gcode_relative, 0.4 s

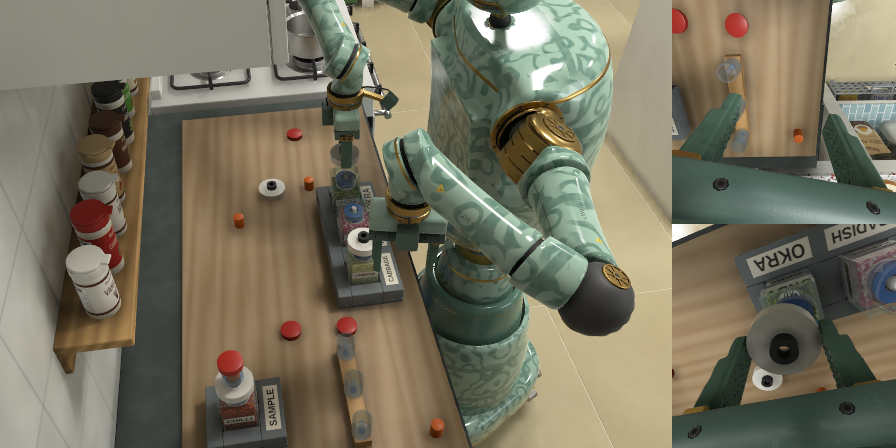R 328 -21 177, 0 0 -100, 11 99 0, 58. L 300 343 241, -1 0 -100, -97 24 1, 70. Base. Camera 517 1011 1037, -11 -69 -71, -99 16 0

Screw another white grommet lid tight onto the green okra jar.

T1 G91 G1 X-0.5 Y9.2 Z-7.6 A0.1 B0.0 C3.3 S53.1
